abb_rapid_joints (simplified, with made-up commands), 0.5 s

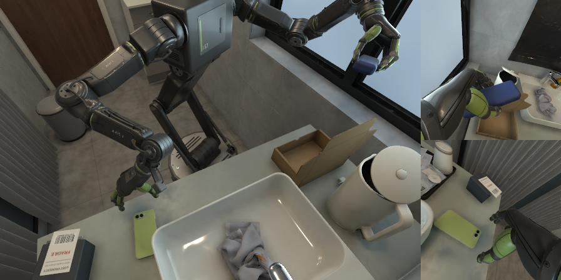R joints -33 76 23 107 47 -107 131, 273 -593 103, 3 -2 -100, -52 -85 0, 90, tips 15 -6 124, 23 99 125, 6 99 125, -10 40 66, -21 39 59. L joints 68 19 -25 81 60 -79 52, 628 68 392, 0 -75 -66, -100 -1 1, 50, tips 15 -12 125, 21 -77 125, 4 -77 125, -13 -78 121, -28 -78 109. Torso joints 447. Base. Camera 641 -669 742, -42 49 -77, 78 63 -2
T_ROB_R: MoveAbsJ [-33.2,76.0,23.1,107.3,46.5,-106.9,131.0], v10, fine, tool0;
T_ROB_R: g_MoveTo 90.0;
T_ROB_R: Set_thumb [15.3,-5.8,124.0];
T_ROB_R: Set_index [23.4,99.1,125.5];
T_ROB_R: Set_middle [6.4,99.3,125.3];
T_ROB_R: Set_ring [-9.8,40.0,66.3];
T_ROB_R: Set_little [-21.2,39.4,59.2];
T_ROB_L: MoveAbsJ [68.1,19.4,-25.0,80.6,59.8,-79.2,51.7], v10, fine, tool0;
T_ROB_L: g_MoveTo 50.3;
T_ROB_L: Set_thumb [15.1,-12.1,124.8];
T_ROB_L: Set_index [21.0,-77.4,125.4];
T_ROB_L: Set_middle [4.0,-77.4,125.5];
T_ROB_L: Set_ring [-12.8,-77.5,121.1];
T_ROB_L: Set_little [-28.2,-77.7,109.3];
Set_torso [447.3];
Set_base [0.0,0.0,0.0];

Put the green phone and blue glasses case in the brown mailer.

T_ROB_R: MoveAbsJ [-30.9,79.0,20.0,102.1,49.4,-106.4,130.8], v50, fine, tool0;
T_ROB_R: g_MoveTo 89.9;
T_ROB_R: Set_index [23.4,99.2,125.4];
T_ROB_R: Set_middle [6.6,98.4,125.3];
T_ROB_R: Set_ring [-9.8,40.1,66.5];
T_ROB_R: Set_little [-20.7,39.4,59.9];
T_ROB_L: MoveAbsJ [68.2,19.5,-25.0,80.6,59.9,-79.3,51.7], v10, fine, tool0;
T_ROB_L: g_MoveTo 35.0;
T_ROB_L: Set_thumb [15.2,-27.3,123.4];
T_ROB_L: Set_index [20.7,-69.2,124.0];
T_ROB_L: Set_middle [3.8,-72.1,124.1];
T_ROB_L: Set_ring [-12.8,-75.8,120.8];
T_ROB_L: Set_little [-27.2,-76.7,109.3];
